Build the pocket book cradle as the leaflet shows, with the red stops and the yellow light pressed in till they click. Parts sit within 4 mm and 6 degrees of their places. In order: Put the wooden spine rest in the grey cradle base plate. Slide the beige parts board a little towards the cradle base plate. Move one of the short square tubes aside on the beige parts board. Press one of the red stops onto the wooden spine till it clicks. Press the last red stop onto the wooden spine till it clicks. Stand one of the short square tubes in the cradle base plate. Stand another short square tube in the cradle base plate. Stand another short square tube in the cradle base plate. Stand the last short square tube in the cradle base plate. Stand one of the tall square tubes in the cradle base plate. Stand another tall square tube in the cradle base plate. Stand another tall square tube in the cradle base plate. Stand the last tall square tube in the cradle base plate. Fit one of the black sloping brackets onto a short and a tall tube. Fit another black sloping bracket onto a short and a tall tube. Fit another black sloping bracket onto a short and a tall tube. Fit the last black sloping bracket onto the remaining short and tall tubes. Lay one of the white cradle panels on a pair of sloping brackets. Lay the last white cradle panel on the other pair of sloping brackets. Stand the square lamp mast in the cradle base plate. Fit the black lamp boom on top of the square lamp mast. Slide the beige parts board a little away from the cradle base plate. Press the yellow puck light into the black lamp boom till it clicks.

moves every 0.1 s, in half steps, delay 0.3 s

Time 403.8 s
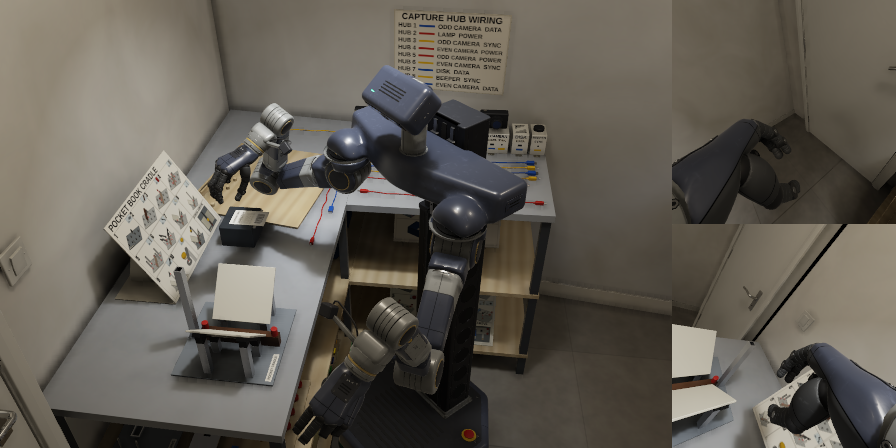C536 R418727594473594480423467445038t515520624i524573625m507573625r490540566l478539560e436752658 L476735425458589516545506589038t515479625i523427626m506426625r490460566l479461559e530758473

R502464502e502466500 L502464502e500464502
R502478502e502480500 L502478502e500478502
hold
hold
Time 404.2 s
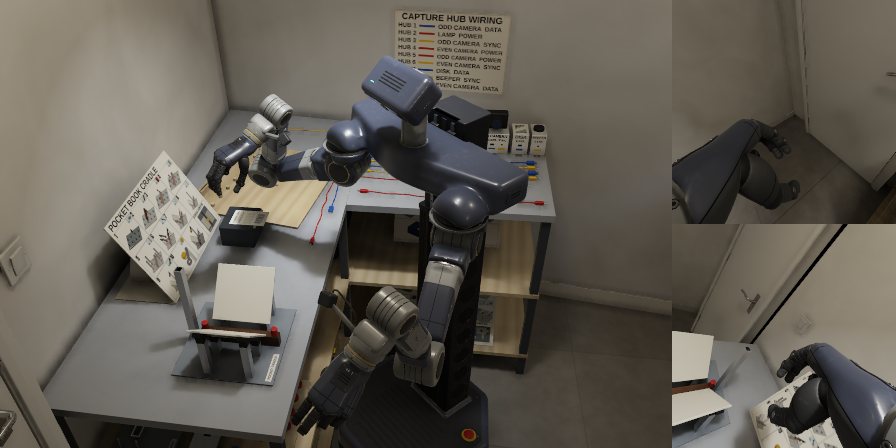C536 R418720594473594480423467445038t515520624i524573625m507573625r490540566l478539560e436746658 L476728425458589516545506589038t515479625i523427626m506426625r490460566l479461559e530752472

hold
hold
hold
B499504496
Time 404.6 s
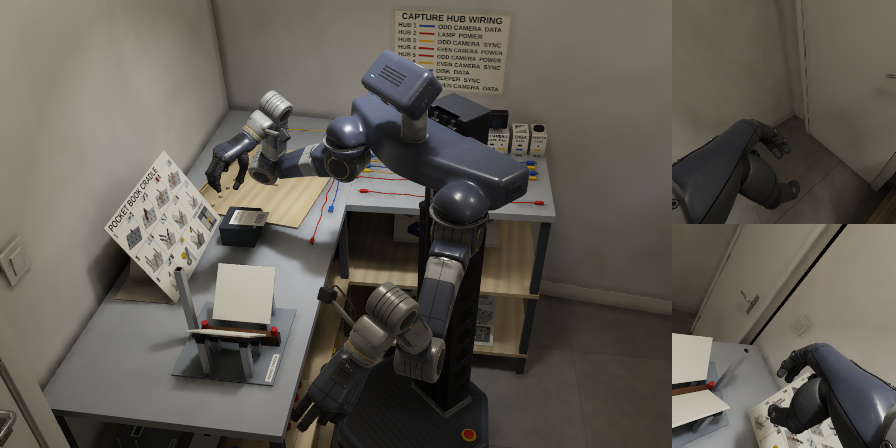C536 R418718594473594480423467445038t515520624i524573625m507573625r490540566l478539560e436743659 L476726425458589516545506589038t515479625i523427626m506426625r490460566l479461559e531749473

B498514484
B498523473
B498523473
B498513485
B499503494
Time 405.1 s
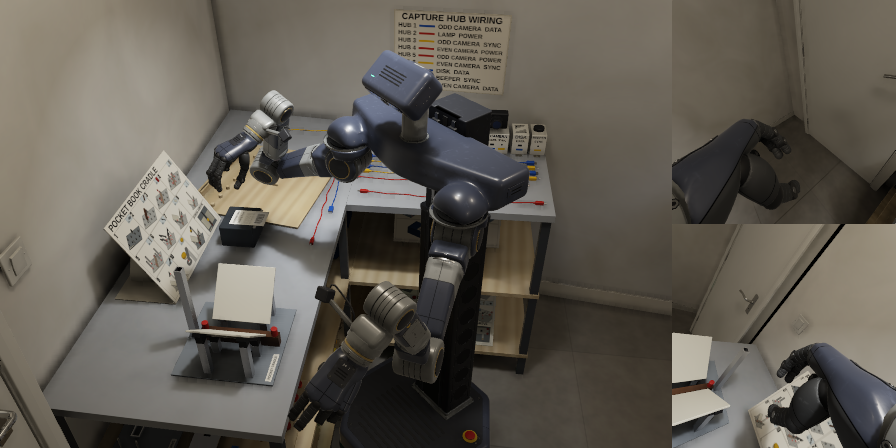C536 R419719595473594481422467447038t515520624i524573625m507573625r490540566l478539560e439743659 L474726425458589516547506588038t515479625i523427626m506426625r490460566l479461559e530749471

B500499494
B500499489
B500499483
B500500478
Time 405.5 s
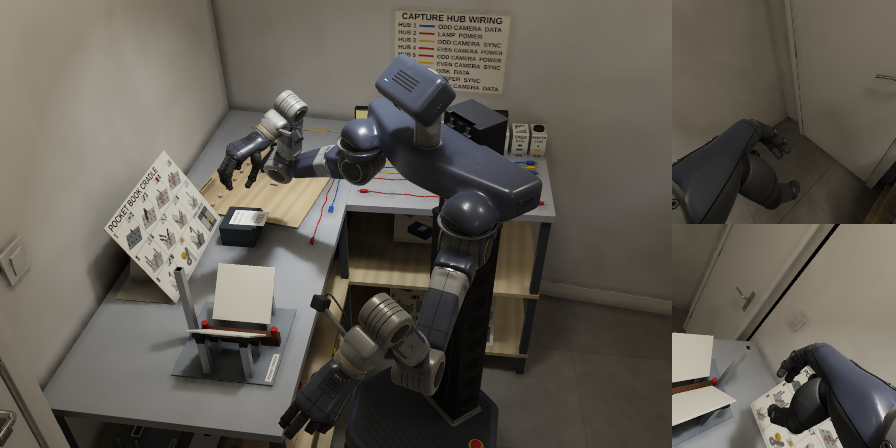C536 R426718595471594483420466451038t515520624i524573625m507573625r490540566l478539560e447743659 L471727422459589519551505586038t515479625i523427626m506426625r490460566l479461559e528749467

B500501473
B500501469
B500500464
B500499459
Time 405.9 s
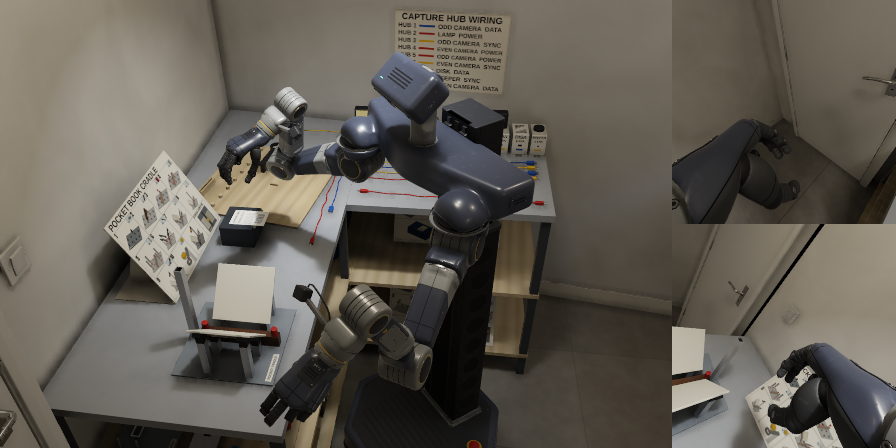C536 R425718603471594484417467455038t515520624i524573625m507573625r490540566l478539560e451743665 L462726428460589521556506583038t515479625i523427626m506426625r490460566l479461559e522749469

B501499454
B501500450
B500500446
B499500442
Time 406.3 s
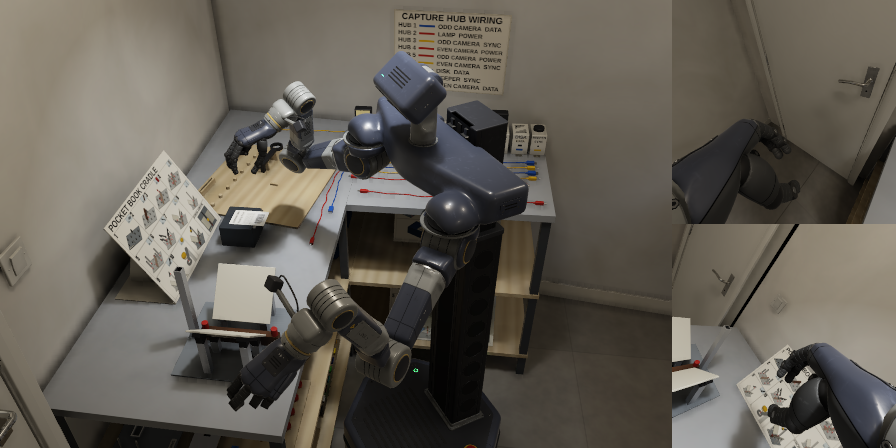C536 R428718616469594487413467464038t515520624i524573625m507573625r490540566l478539560e460743675 L446726438463589525564505576038t515479625i523427626m506426625r490460566l479461559e510749472

B500500439
B500500435
B500500432
B500500429
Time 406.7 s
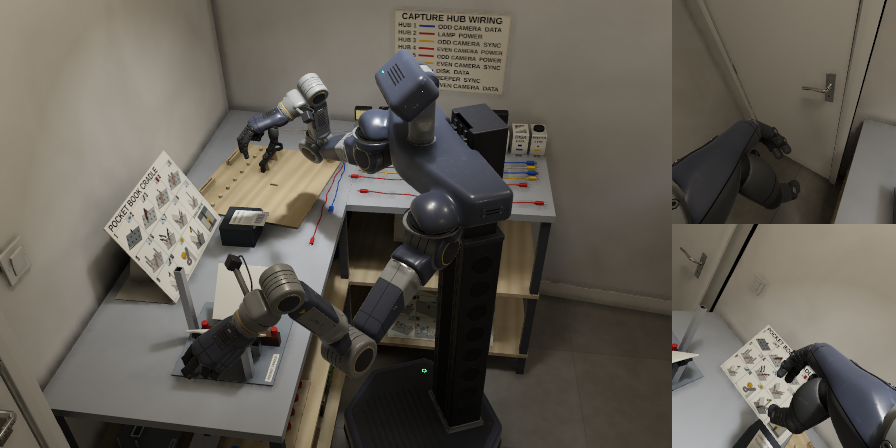C536 R434718635468594492408467479038t515520624i524573625m507573625r490540566l478539560e476743688 L424726457467589531576505565038t515479625i523427626m506426625r490460566l479461559e492749480

B500500426
B500500423
B500500421
B500500420
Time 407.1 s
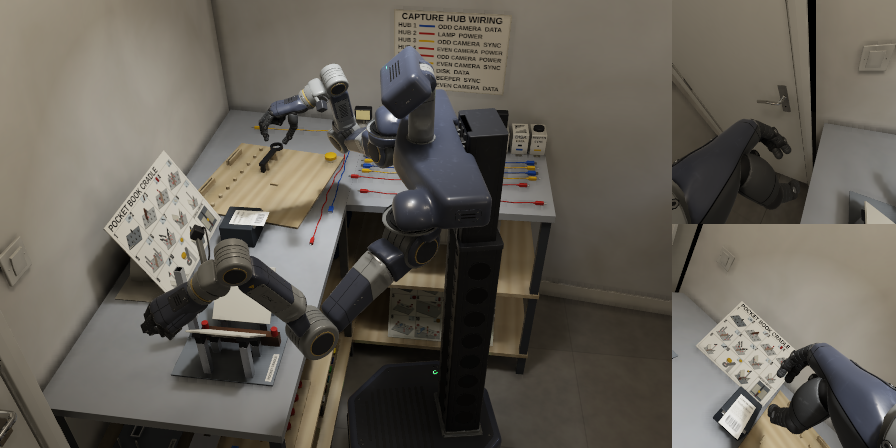C536 R447718657467594499406467498038t515520624i524573625m507573625r490540566l478539560e498743701 L400726485474589537588505548038t515479625i523427626m506426625r490460566l479461559e472749494

B500500418
B500500416
B501500415
B501500415
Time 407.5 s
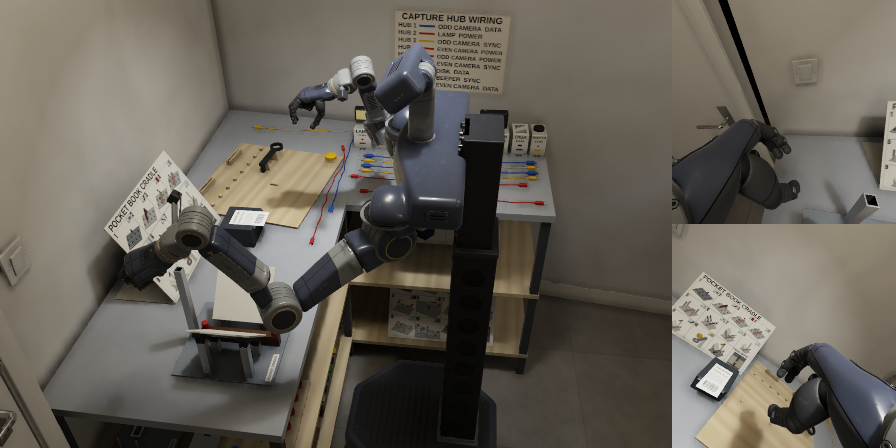C536 R468718680467594507408467520038t515520624i524573625m507573625r490540566l478539560e528743710 L381726523484589542596505526038t515479625i523427626m506426625r490460566l479461559e453749515

B500500414
B500500414
B500500414
B500499414
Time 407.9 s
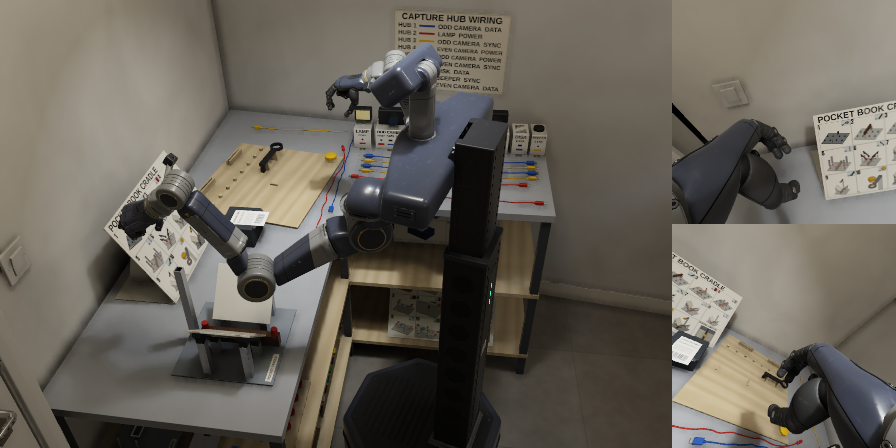C536 R494718697470594515416467543038t515520624i524573625m507573625r490540566l478539560e560743711 L371726568495589545600505500038t515479625i523427626m506426625r490460566l479461559e438749542

B500499415
B500500417
B500500418
B500500419
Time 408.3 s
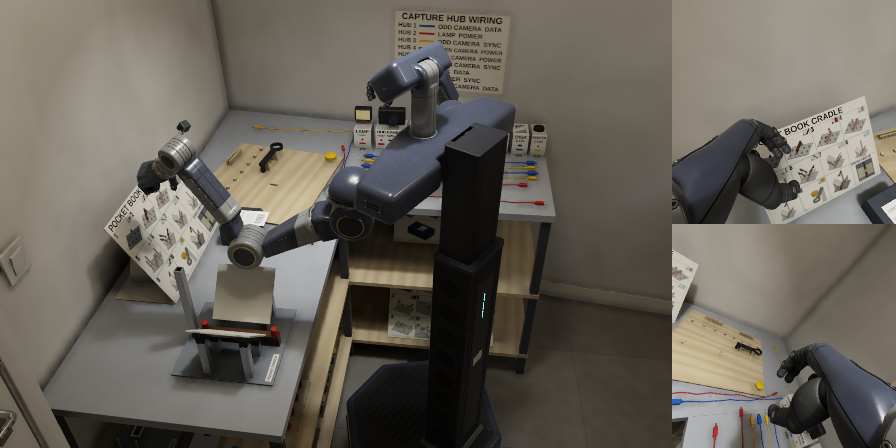C536 R526718707475594522430467564038t515520624i524573625m507573625r490540566l478539560e593743704 L373726615507589544596505474038t515479625i523427626m506426625r490460566l479461559e431749572

B500500421
B500500424
B500500426
B500500429
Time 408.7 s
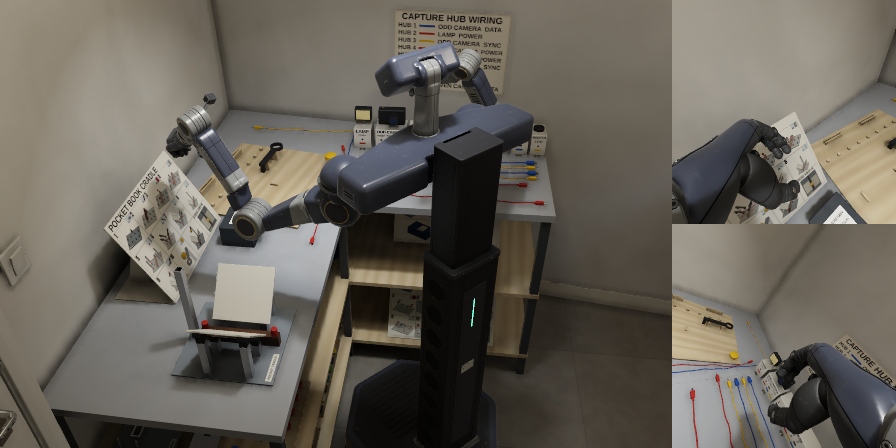C536 R557718709482594528449467579038t515520624i524573625m507573625r490540566l478539560e621743689 L386726658518589541587505451038t515479625i523427626m506426625r490460566l479461559e432749602

B500500432
B500500435
B500500438
B500500442
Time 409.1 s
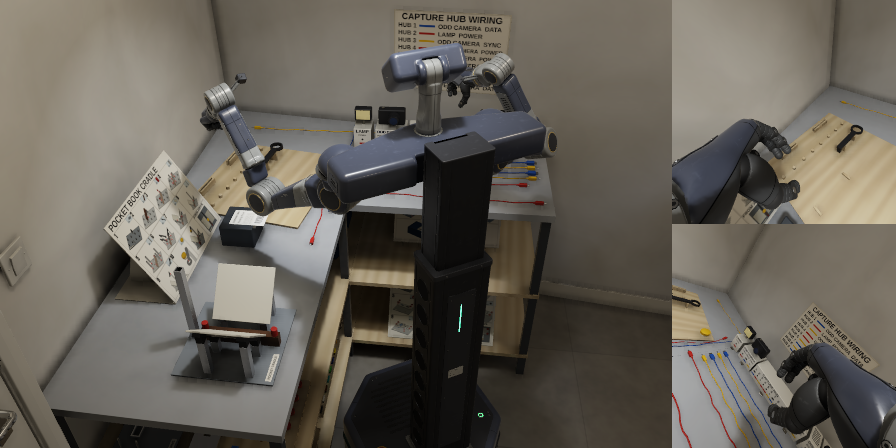C536 R586718704488594531468467589038t515520624i524573625m507573625r490540566l478539560e643743670 L407726693526589536574505433038t515479625i523427626m506426625r490460566l479461559e439749628

B500500446
B500500450
B500500455
B500500459
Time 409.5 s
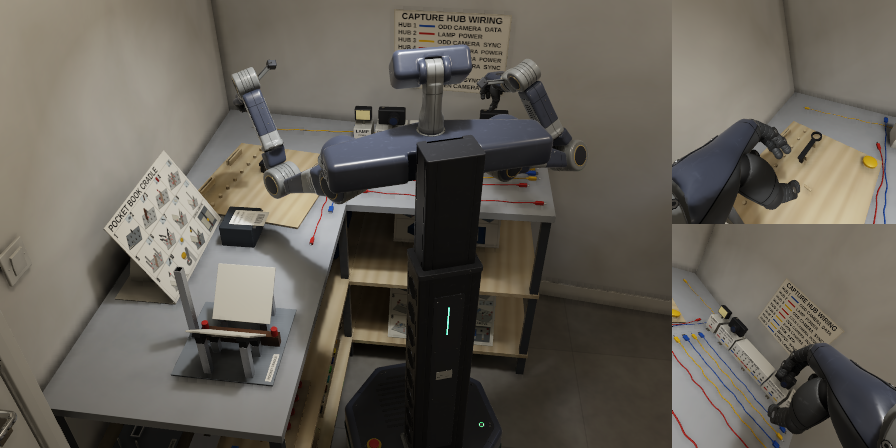C536 R605718696494594533483467593038t515520624i524573625m507573625r490540566l478539560e658743650 L428726715532589531561506421038t515479625i523427626m506426625r490460566l479461559e449749648

B500500464
B501500468
B501500473
B500500478
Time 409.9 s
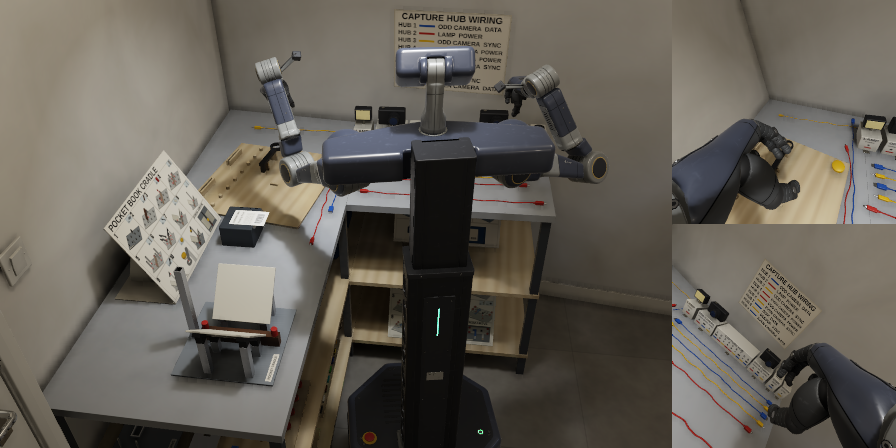C536 R623718686499594533498467594038t515520624i524573625m507573625r490540566l478539560e666743635 L450726733537589526548506412038t515479625i523427626m506426625r490460566l479461559e459749661

B499500484
B500500488
B500500493
B502502495
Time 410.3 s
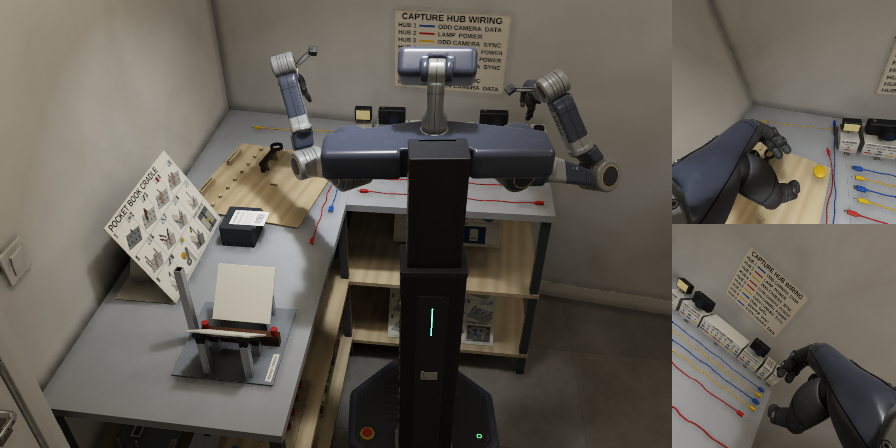C536 R631718680502594533506467594038t515520624i524573625m507573625r490540566l478539560e670743625 L463726741539589522540505409038t515479625i523427626m506426625r490460566l479461559e466749669

B508508487
B515516475
B517518472
B511512483
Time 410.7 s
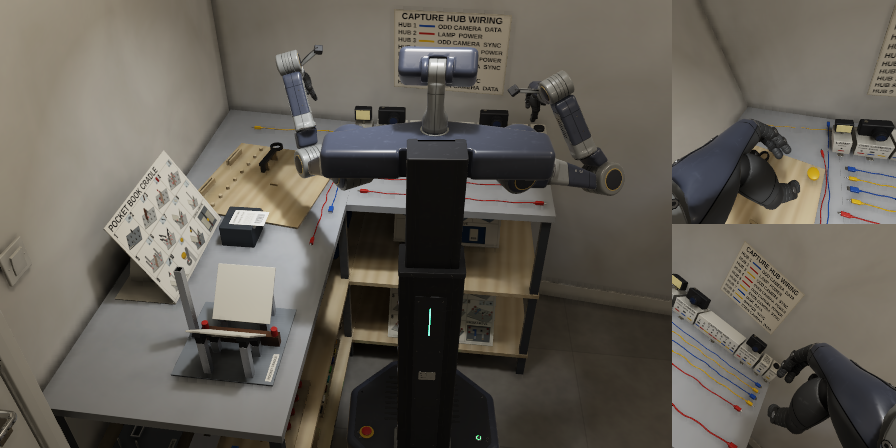C536 R633718677503594533509466594038t515520624i524573625m507573625r490540566l478539560e670743622 L468726743539589522538506408038t515479625i523427626m506426625r490460566l479461559e468749671

hold
hold
hold
hold
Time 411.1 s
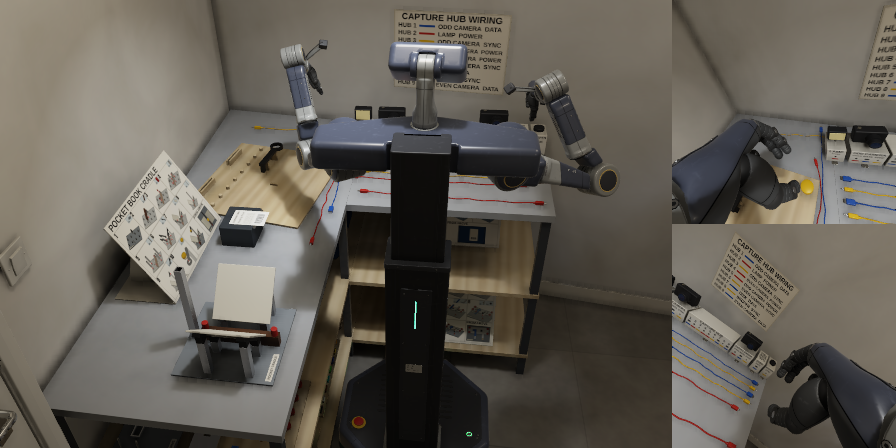C536 R633719680505594533515467593038t515520624i524573625m507573625r490540566l478539560e667743620 L472727757541589518532505405038t515479625i523427626m506426625r490460566l479461559e468749683

hold
hold
hold
hold
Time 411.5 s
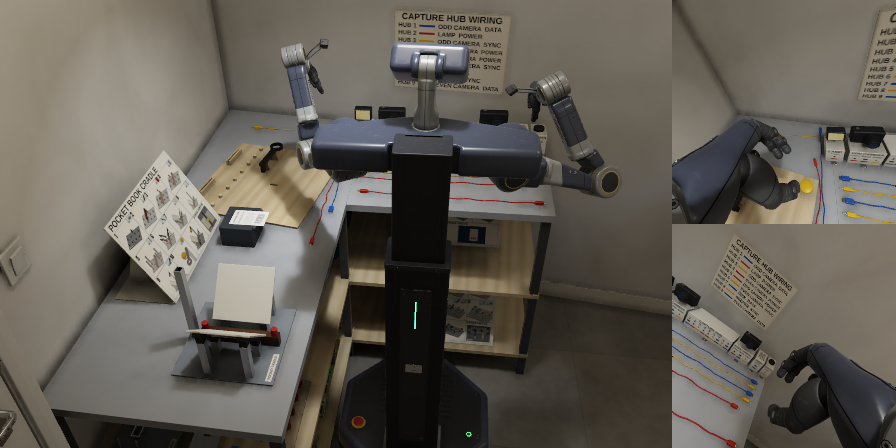C536 R634718677505594533515466593038t515520624i524573625m507573625r490540566l478539560e667743620 L473725754541589519532506405038t515479625i523427626m506426625r490460566l479461559e468749683

hold
L478522502498490502500
L455552511494478503500
L440568514493470503500
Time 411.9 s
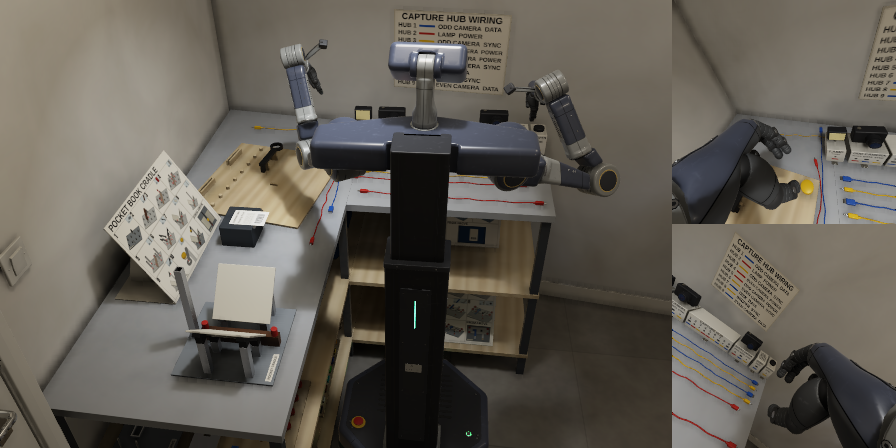C536 R633718678505594533515467593038t515520624i524573625m507573625r490540566l478539560e667743620 L472726755541589519532505405038t515479625i523427626m506426625r490460566l479461559e468749683

L433572513491466506500
L433574513491466506500
L433574513493466505500
L433574513493466505500
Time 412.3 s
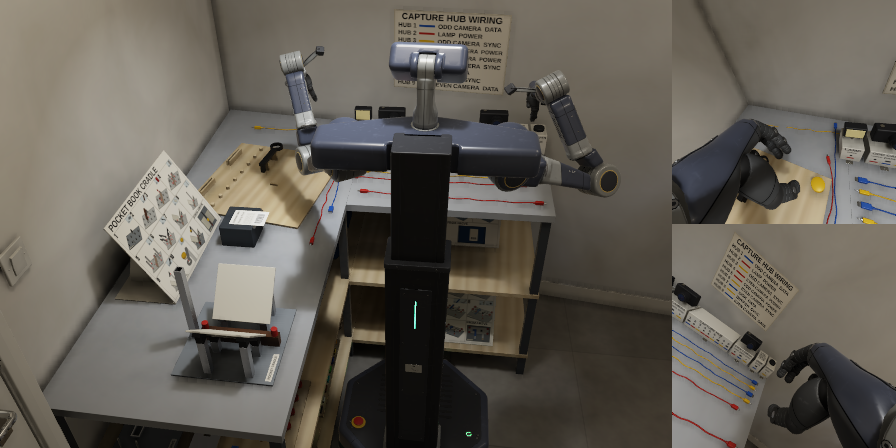C536 R634718678505594533515467593038t515520624i524573625m507573625r490540566l478539560e667743620 L464735757536591521544503410038t515479625i523427626m506426625r490460566l479461559e467754680

L434576515491466506500
L434576515491466508500
L432574515493466507500
L432574515493466505500
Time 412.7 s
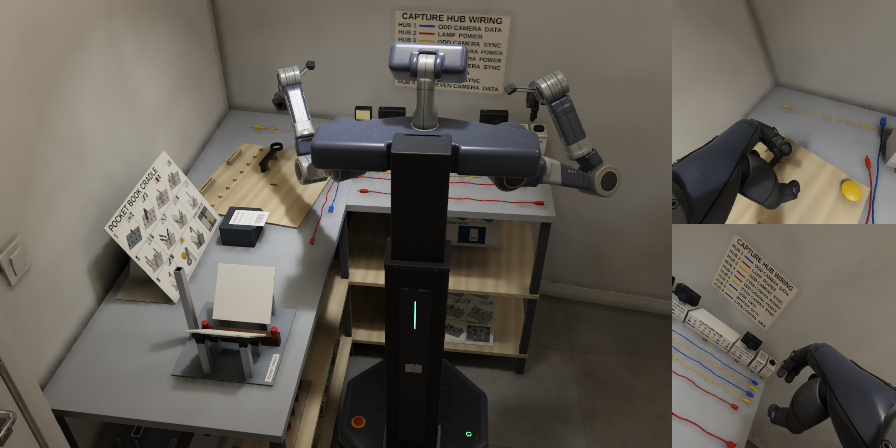C536 R634718678505594533515467593038t515520624i524573625m507573625r490540566l478539560e667743620 L449752761527594523566500425038t515479625i523427626m506426625r490460566l479461559e467760676

L434574515493466505500
L434572515493466507500
L438572514493468507500
L454564513495476505500
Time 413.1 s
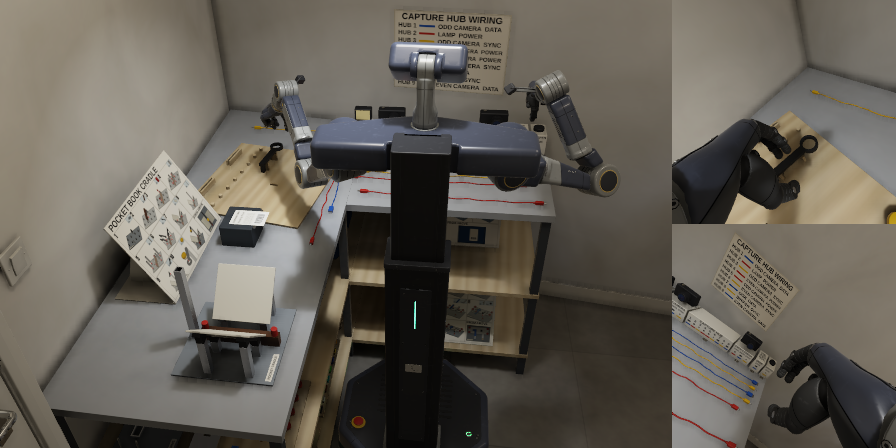C536 R634718678505594533515467593038t515520624i524573625m507573625r490540566l478539560e667743620 L434769765517596522582498443038t515479625i523427626m506426625r490460566l479461559e467761674

L474552511496484503500
L491530506
hold
hold
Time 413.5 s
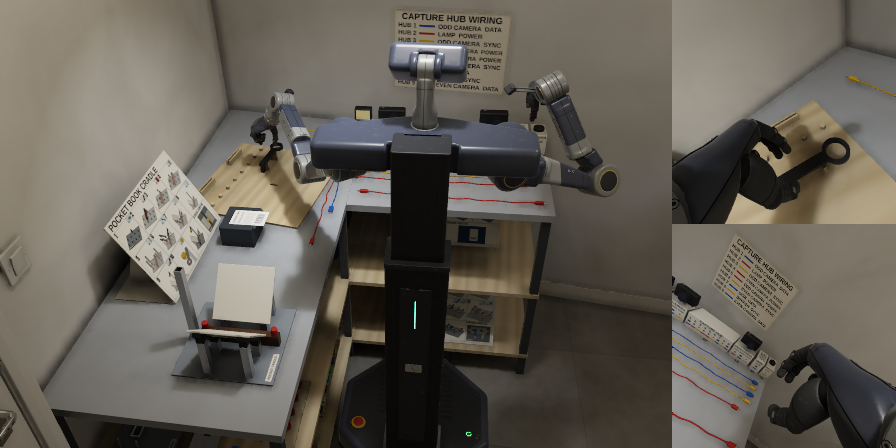C536 R634718678505594533515467593038t515520624i524573625m507573625r490540566l478539560e667743620 L421785768508598520593499463038t515479625i523427626m506426625r490460566l479461559e466758676

hold
L500518502
L501538506502498502500
L503540506
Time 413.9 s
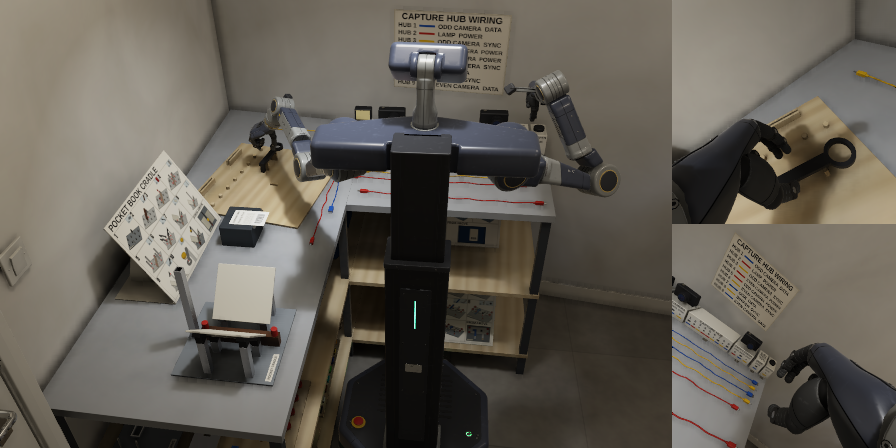C536 R634718678505594533515467593038t515520624i524573625m507573625r490540566l478539560e667743620 L420789769507598519594500466038t515479625i523427626m506426625r490460566l479461559e466757677

L503530506
L503524504
L502520502
L502512500
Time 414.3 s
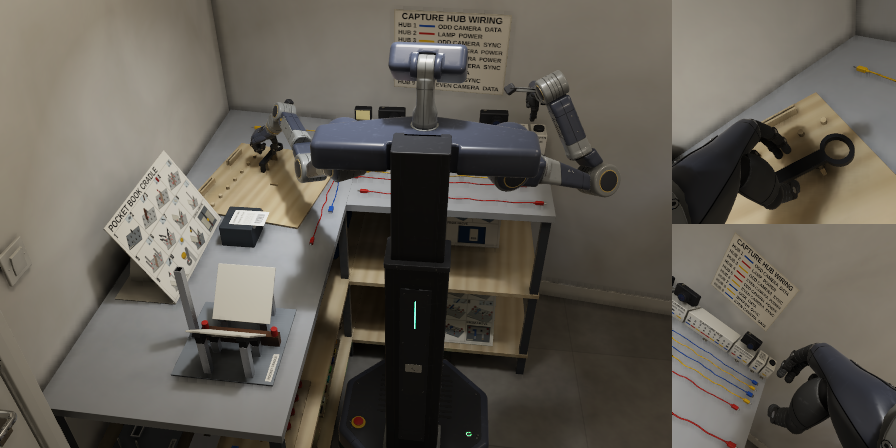C536 R634718678505594533515467593038t515520624i524573625m507573625r490540566l478539560e667743620 L420795771506598520594501467038t515479625i523427626m506426625r490460566l479461559e467758677

hold
hold
Lt500495500i500506500m500504500
Lm500505500
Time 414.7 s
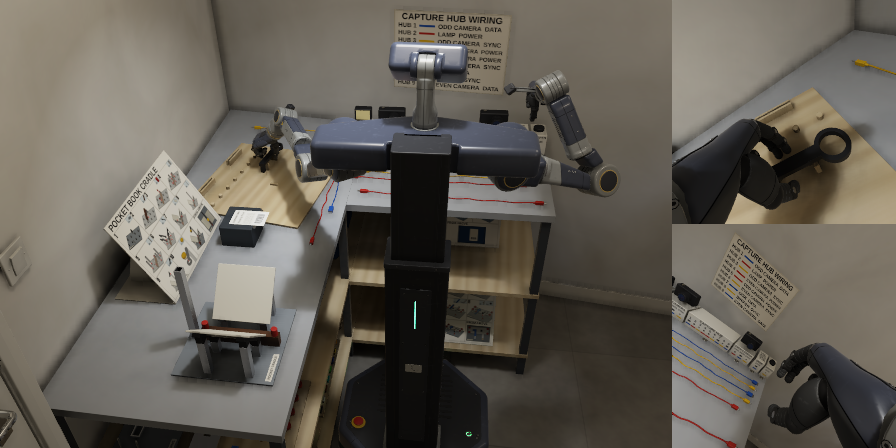C536 R634718678505594533515467593038t515520624i524573625m507573625r490540566l478539560e667743620 L420800772506598520594501467038t515479625i523427626m506426625r490460566l479461559e467758677

Lt500495500i500506500
Lt500495500i500507500m500505500
Lt500495500i500507500m500505500
Lt500495500i500507499m500505500
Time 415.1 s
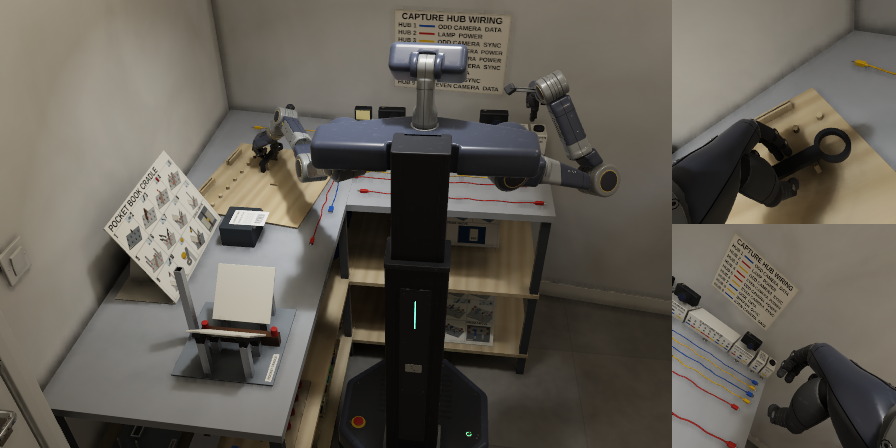C536 R634718678505594533515467593038t515520624i524573625m507573625r490540566l478539560e667743620 L420800772506598520594501467029t515475625i523432626m506430625r490460566l479461559e467758677

Lt500495500i500507499m500505500
Lt500500499i500502499m500505500
Lt500501499m500505500
Lt500495499i500503499m500501499
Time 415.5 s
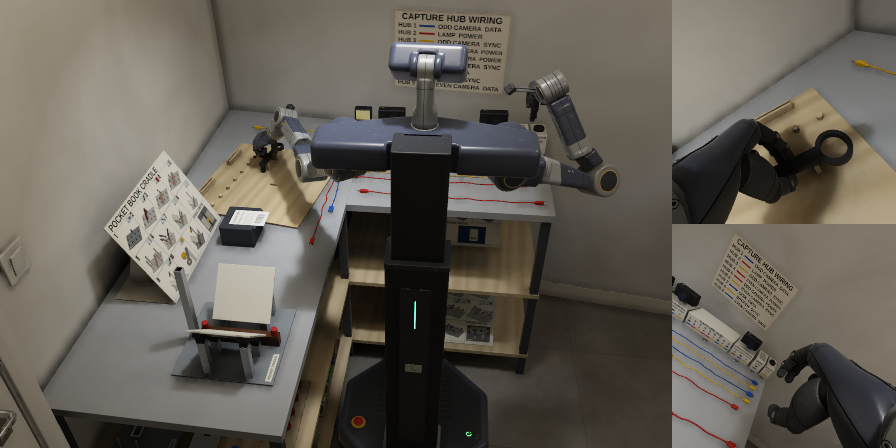C536 R634718678505594533515467593038t515520624i524573625m507573625r490540566l478539560e667743620 L420800772506598520594501467019t515471625i524439626m506436625r490460566l479461559e467758677

Lt501488498i500505499m500501499r500499499l500499499
Lt502483496i499507498m500503498r500500497l500500498
L500496498t502483495i498508497m500506497l501500497
L500488498i498509497r500500497l501500497
